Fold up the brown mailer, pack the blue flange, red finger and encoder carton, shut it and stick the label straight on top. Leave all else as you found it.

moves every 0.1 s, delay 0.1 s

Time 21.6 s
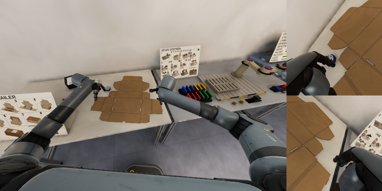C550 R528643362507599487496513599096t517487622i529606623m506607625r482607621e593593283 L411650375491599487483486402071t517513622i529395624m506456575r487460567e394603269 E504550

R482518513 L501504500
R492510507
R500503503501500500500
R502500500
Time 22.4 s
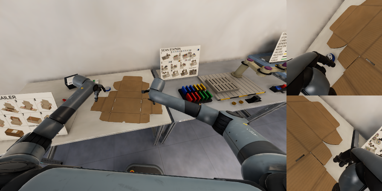C550 R519652368508599487496514599096t517487622i529606623m506607625r482607621e583596288 L411652375491599487484486402071t517513622i529395624m506456575r487460567e395604269 E504550

hold
R501500500
hold
hold
R501505500 L500506500
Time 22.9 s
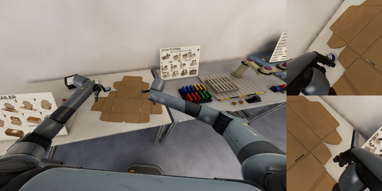C550 R519652368508599487496514599096t517487622i529606623m506607625r482607621e583596288 L411652375491599487484486402071t517513622i529395624m506456575r487460567e395604269 E504550

R501512500 L500512500
R502520501 L500520500
R502525501 L500526500
R502524500 L500525500
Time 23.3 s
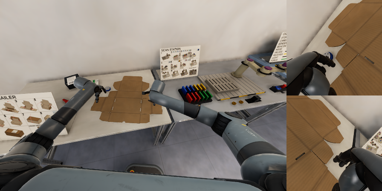C550 R520657369508599487496514599096t517487622i529606623m506607625r482607621e582597288 L411657375491599487484486402071t517513622i529395623m506456575r487460567e396605269 E504550

R501519500500501501500 L500519499
R501512500 L500511499
R500507499500500500500 L500507499
L500503500
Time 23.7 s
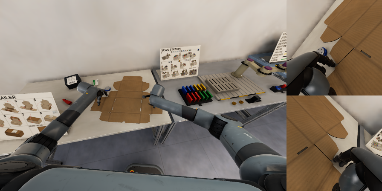C550 R520665369507599486497514599096t517487622i529606623m506607625r482607621e580600286 L411666375491599487484486402071t517513622i529395623m506456575r487460567e399607269 E504550

R500501500
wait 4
L500502500
L500504500
L500504500
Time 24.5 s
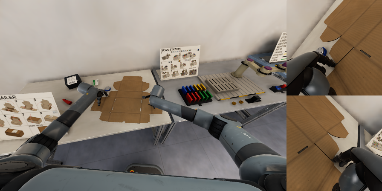C550 R520666369507599487497514599096t517487622i529606623m506607624r482607621e580601286 L411666375491599488484487402071t517513622i529395624m506456575r487460567e399607269 E504550

Li500501500
Li500502500
Li500503501
Li500505501
Li499506502
R500503500 Li499507502
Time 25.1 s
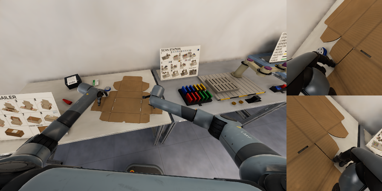C550 R520666369507599487497514599096t517487622i529606623m506607624r482607621e580601287 L411667376491599489484487402070t517513622i529396623m506456575r487460567e399607269 E504550

R500504500 Li499509503
R500504500 Li499509502
R500504500 Li499510502
L499505499498501500500i499509502
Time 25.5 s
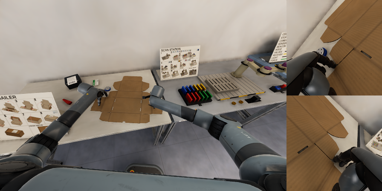C550 R520666369507599487496513599096t517487622i529606623m506607624r482607621e580601287 L411666376491599489484488402069t517513622i528400625m506456575r487460567e399607270 E504550

Rm500500501 L499505499i499508502
Li499508502
L500505498
R503502499 L503503497
R507501497m500501500 L507502496
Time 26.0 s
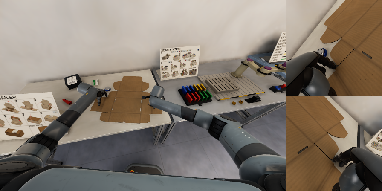C550 R520666369507599488497513599096t517487622i529606623m506607625r482607621e580601287 L411666376492599489483488402067t517513622i528402626m506456575r487460567e399607270 E504550

R515501495 L514502493
R522501493e519496493 L521502490i500503500
R525502491e520497490 L526503489i500501500
R525502491 L526503490i500499500
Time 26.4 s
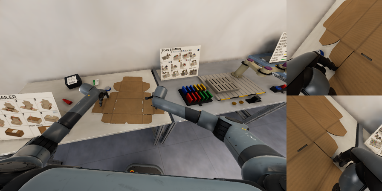C550 R526666367507599487496513599096t517487622i529606623m506608625r482607621e585600284 L416666373491599488483487402065t517513622i528407627m506456575r487460567e399609267 E504550

R524502491m500498501 L525503490i500498500
R524502491 L525503490i500498499
R524502491 L525502489i500498499
R524502491m500498500 L525502489
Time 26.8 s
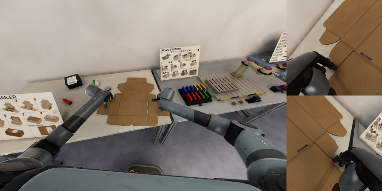C550 R536666363507599487496513599096t517487622i529606623m506608625r482607621e593599278 L427666369491599488483487402066t517513622i528405626m506456575r487460567e401612265 E504550

R524502491e517493490 L525502490
R524502491m500498500e517492490 L525502490i500501500
R524501492e515493489 L525502489
R526500493m500499500e515493488 L524502489
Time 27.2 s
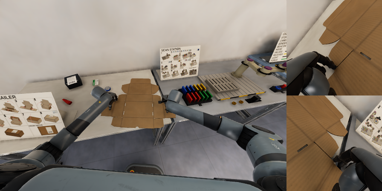C550 R545666358507599487496513599096t517487622i529606623m506607625r482607621e601597273 L437666365491599488483487402067t517513622i528403625m506456575r487460567e404614263 E504550

R533501493m500497501e515492487 L529502489
R539501492m500495501e515492486 L535502489
R544502493500507497500m500492501e514492486 L539502489i500499500
R528502492i500502499m500495500 L529501493
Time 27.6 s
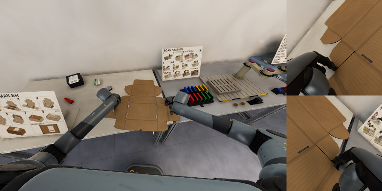C550 R557666355507599486493514599096t517487622i529605624m506609624r482607621e610593267 L448666361492599489485488402066t517513622i528405626m506456575r487460567e410617262 E504550

L512502496
R497502500m500497501 L497502497i500500501
R493502502499500499500 L493502497i500498500
Rm500499501 Li500498499
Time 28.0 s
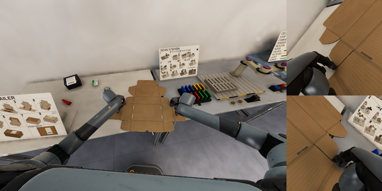C550 R561666353507599487497513599096t517487622i529606623m506605624r482607621e610592264 L452666358491599488483487402067t517513622i528403626m506456575r487460567e409618262 E504550

Rm500501501
Li500499499
R500502500m500503500 L500501501i500501500
L501501501i500503501
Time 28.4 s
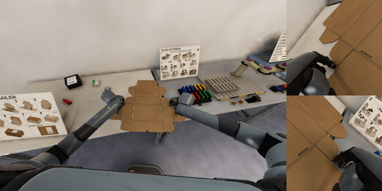C550 R560666354507599487496513599096t517487622i529606623m506603625r482607621e609592265 L452666358491599488483487402068t517513622i528401625m506456575r487460567e408618261 E504550

Rm500504499 L501501501i499505502
hold
R501500500m500504500 L500499500t500495502i499508501
R501494500m500504500 L499493500t500490502i499510498
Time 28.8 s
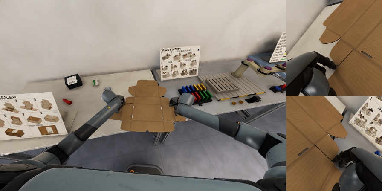C550 R560666353507599487496513599096t517487622i529606623m506605625r482607621e610592265 L452666358491599488483487402067t517513622i528403626m506456575r487460567e409618262 E504550

R500486501499499500500m500503500 L501486499500500500500t500489502i501495499
R497479501500495500500m500500499 L506479496501500500500t500489500
R491482501501489501500m500499500 L514481488502499499500
R484491502501482503500m500498500 L526489478503499499500
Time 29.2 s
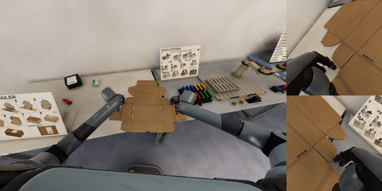C550 R560661353508599487493514599096t517487622i529606623m506609624r482607621e611589264 L453661357491599488483487402056t517501625i528402625m506456575r487460567e408617261 E504550

R478500503500476503500 L535497472504499498500t500497496
R475503504501473503500 L539500470505499498500t500492490
R474504504501472504500 L539501469505499498500t500488485e510510482
R474503504502473504500 L539501469504499498500t500491494i500504501m500500499
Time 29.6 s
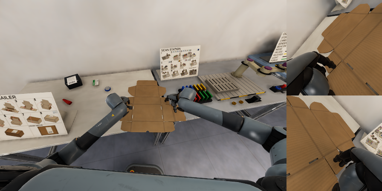C550 R552659354508599491460512591096t517487622i529606623m506607624r482607621e611587268 L467658346494600494484494401048t517493620i528400625m506456575r487460567e411622254 E504550

R475503504502473504500 L539501469504499498500t500494504i499517502m500500497r500500498
R475504504501473504500 L540501469505499498500t500502500i500503499m500501500r500501500
R475504504501473503500 L540502469505499498500t500502494i500503498m500500501r500500501
R475504504502473503500 L540502469504499498500t500504495i500504492r500500501
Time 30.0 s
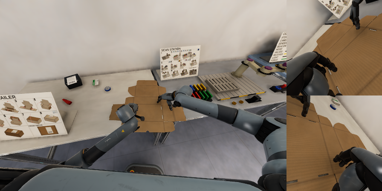C550 R539661357504600496423506563096t517487622i529606623m506607624r482607621e605584278 L486658331497600503486502401035t517485614i528409626m506456574r487460566e420626245 E504550

R475503504502472504500 L539501469504500498500t500499495i499511488
R475503503501472504500 L539501469505500498500i499512485e517504488
R477504503501474503500 L538502471505499498500t500491497i499508501m500500498r500500499e516503490
R479505503501477503500 L534503474504499498500t500500499i500498501m500501500r500499500e516503492
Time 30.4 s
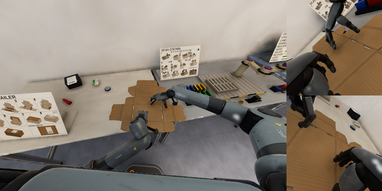C550 R529662358500600499405501531096t517487622i529606623m506607624r482607621e598585285 L502658319500600509487509401030t517485608i527421613m506456575r487460567e426628240 E504550

R483508502501482502500 L526505479502500498500t500499500i500499498r500499500
R490511501501489501500 L515508488501500499500t501495499i500508493m500500499r500500498
R496512501500495500500 L507509495t500502500i500500496m500499500r500501500
R499510500 L502507498i500499497
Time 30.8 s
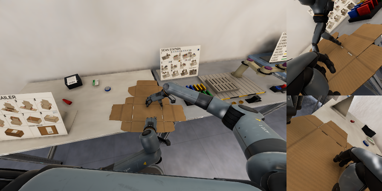C550 R522666359497600500400497505096t517487622i529606623m506607624r482607621e589588290 L513661311502599514488514402024t518481607i527424612m506457575r487459566e431629237 E504550

R500506500 L500504499m500500501
R501506499
hold
L500501502
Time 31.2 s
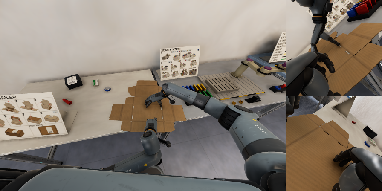C550 R521668360497600500400497503096t517486622i529606623m506607624r482607621e587589291 L514663310502599514488514402028t517484607i527423609m506456575r487460566e431629237 E504550

Rm500501501
R501507499 L500501501504500499500
R501508499t500501500 L500503500511499499500
R501509499 L500508500514500498500
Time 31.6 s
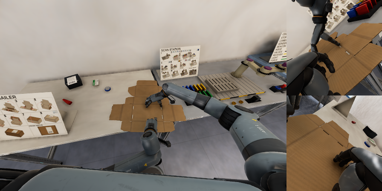C550 R521668360496600500400496503096t517486622i529606623m506607624r482607621e587589291 L514663311503598518488518402028t517484607i527423609m506456575r487460566e430629237 E504550

Rt500502501 L500516501511500498500
L500519503507500499500
L500516503504500500500
Rm500502501 L500510502502500500500
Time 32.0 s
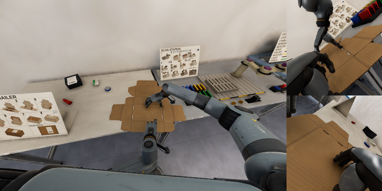C550 R521668360496600501400496503096t517486621i529606623m506606624r482607621e587590291 L514668311504595532489532406028t517484607i527423609m506456575r487460566e427629236 E504550

hold
Rt500503501
L500500502
hold
hold
